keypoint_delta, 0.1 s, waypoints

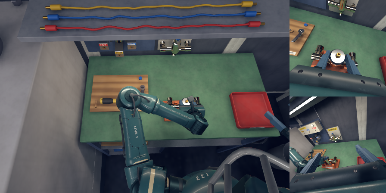R 491 609 217, -39 29 87, 92 12 37, 110. L 217 854 345, -2 66 75, 100 0 2, 48. Base. Camera 994, 0 91 40, 100 -1 0

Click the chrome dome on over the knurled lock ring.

R500499499 L500498500491498500509498500 B500500500
